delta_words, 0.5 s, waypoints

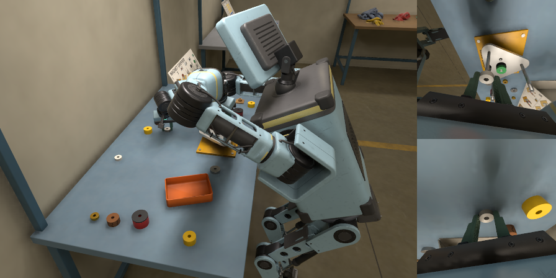R -220 757 1232, -4 92 38, -99 1 -12, 31. L 63 596 1042, 21 93 31, -83 0 56, 31. Base. Camera 774, -1 56 83, 100 1 0

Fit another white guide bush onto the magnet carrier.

R right 0 close 11 L right 1 down 80 near 1 close 10 B500500500
